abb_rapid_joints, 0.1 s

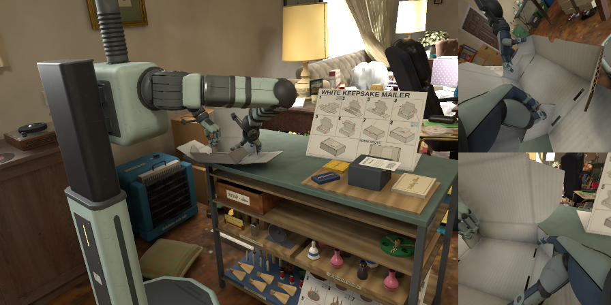R joints 82 46 69 106 20 19 -21, 502 -69 800, -11 67 -73, 97 -8 -22, 81, tips 13 -24 96, 21 99 98, -4 111 93, -14 106 92. L joints 85 37 71 77 37 -23 -129, 535 136 776, 7 1 -100, -8 100 1, 0, tips 15 -33 104, 17 -44 105, 4 -41 104, -10 -39 101. Torso joints 700. Base. Camera -503 -949 1283, 68 65 -35, 66 -74 -9
T_ROB_R: MoveAbsJ [81.6,45.6,69.2,105.5,20.0,18.7,-21.5], vmax, fine, tool0;
T_ROB_R: g_MoveTo 80.6;
T_ROB_R: Set_thumb [12.9,-24.0,95.7];
T_ROB_R: Set_index [21.2,98.7,98.5];
T_ROB_R: Set_middle [-3.8,110.7,93.2];
T_ROB_R: Set_ring [-13.7,106.5,92.1];
T_ROB_L: MoveAbsJ [84.9,36.7,71.1,77.0,37.0,-22.6,-129.3], vmax, fine, tool0;
T_ROB_L: g_MoveTo 0.0;
T_ROB_L: Set_thumb [14.7,-33.4,104.4];
T_ROB_L: Set_index [16.9,-44.1,104.6];
T_ROB_L: Set_middle [3.8,-40.6,104.0];
T_ROB_L: Set_ring [-10.0,-39.4,100.8];
Set_torso [700.2];
Set_base [0.0,0.0,0.0];

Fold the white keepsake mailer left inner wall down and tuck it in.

T_ROB_R: MoveAbsJ [79.0,47.5,69.5,105.2,14.1,15.8,-23.0], vmax, fine, tool0;
T_ROB_R: Set_thumb [12.9,-23.3,95.6];
T_ROB_R: Set_index [12.6,106.6,92.5];
T_ROB_R: Set_middle [10.3,88.7,100.7];
T_ROB_R: Set_ring [-9.9,101.7,94.4];
T_ROB_L: MoveAbsJ [84.5,36.3,70.9,76.4,36.8,-22.9,-129.6], vmax, fine, tool0;
T_ROB_L: Set_thumb [13.6,-59.4,91.4];
T_ROB_L: Set_index [16.6,-30.0,97.5];
T_ROB_L: Set_middle [3.8,-35.9,102.1];
T_ROB_L: Set_ring [-10.0,-38.4,100.8];
Set_base [-0.1,0.1,0.0];
